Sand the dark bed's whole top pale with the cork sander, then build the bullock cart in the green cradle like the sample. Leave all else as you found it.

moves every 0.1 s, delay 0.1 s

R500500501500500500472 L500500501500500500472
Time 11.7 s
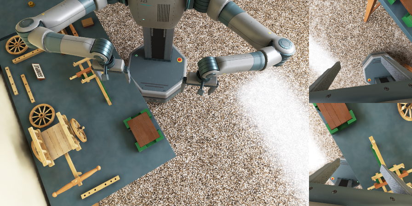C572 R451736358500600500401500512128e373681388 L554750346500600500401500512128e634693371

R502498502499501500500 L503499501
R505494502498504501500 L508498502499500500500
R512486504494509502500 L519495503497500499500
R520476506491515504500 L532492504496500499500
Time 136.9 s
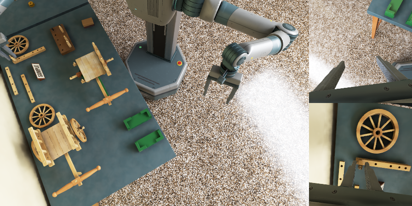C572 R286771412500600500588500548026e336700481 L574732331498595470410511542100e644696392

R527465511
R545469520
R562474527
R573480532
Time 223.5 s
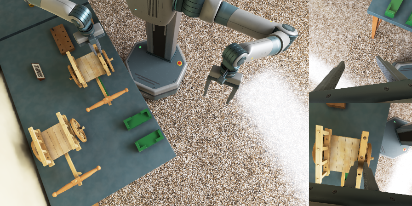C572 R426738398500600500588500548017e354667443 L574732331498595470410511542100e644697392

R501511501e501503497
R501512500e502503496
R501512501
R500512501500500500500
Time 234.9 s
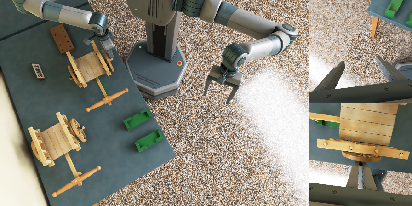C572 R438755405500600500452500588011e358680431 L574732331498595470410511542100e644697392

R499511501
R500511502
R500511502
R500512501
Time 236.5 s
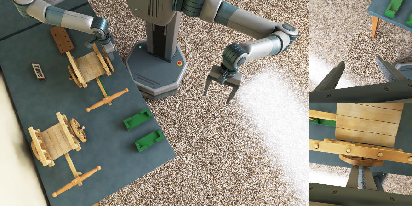C572 R438763405500600500452500588011e358685430 L574732331498595470410511542100e644697392

R500500501
hold
hold
hold
R500500501500500500540
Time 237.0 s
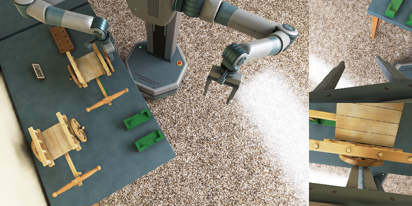C572 R438763405500600500452500588011e358685430 L574732331498595470410511542100e644697392

hold
hold
hold
R500498501
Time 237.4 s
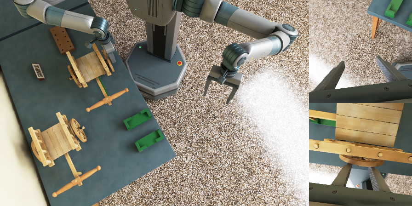C572 R438763405500600500452500588051e358685430 L574732331498595470410511542100e644697392

R500494501
R500487501
R499477501
R499465501
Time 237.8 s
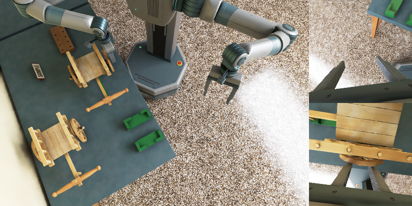C572 R438761405500600500452500588051e358684430 L574732331498595470410511542100e644697392

R498450501499501499500
R498438501e498459517
R496428501498502498500e498454523
R495422500498502498500e498453526
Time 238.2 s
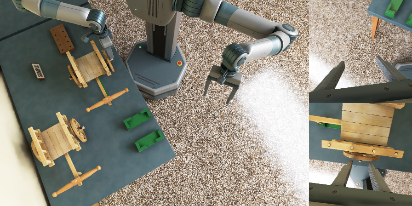C572 R438751405500600500453501588051e358676433 L574732331498595470410511542100e644697392

R493419500498503497500e498457528
R491422500498503498500e497462528
R488429500498503498500e498468527
R486442500498502498500e497476524
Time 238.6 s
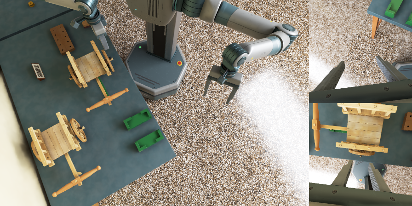C572 R436724404503600497455504589051e357662441 L574732331498595470410511542100e644697392

R484460500
R484482500499501499500
R487506499499502499500
R490522500
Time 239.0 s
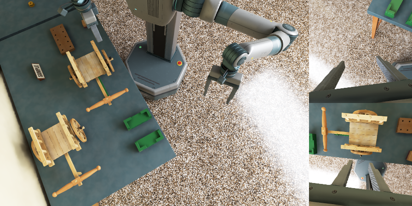C572 R432710404505600495457506590051e355657448 L574732331498595470410511542100e644697392

R494527500
R496523500499501500500
hold
hold
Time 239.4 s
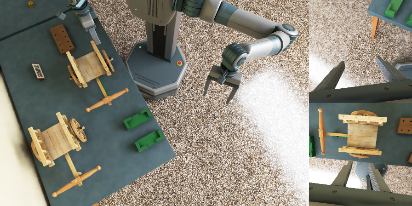C572 R429716403505600495458507591051e353661449 L574732331498595470410511542100e644697392

hold
hold
hold
hold
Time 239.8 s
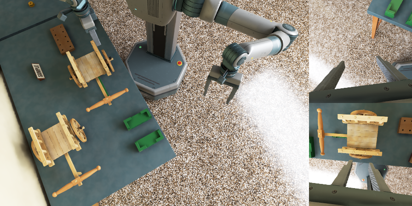C572 R429718403505600494459508591051e352662449 L574732331498595470410511542100e644697392

hold
hold
hold
hold
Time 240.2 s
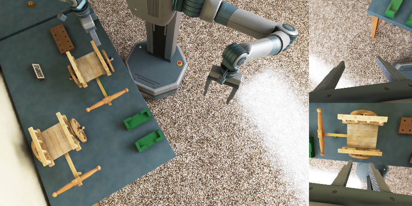C572 R429718403505600494459508591051e352662449 L574732331498595470410511542100e644697392

hold
hold
hold
hold
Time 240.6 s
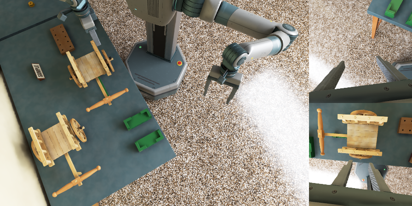C572 R429718403505600494459508591051e352662449 L574732331498595470410511542100e644697392

done
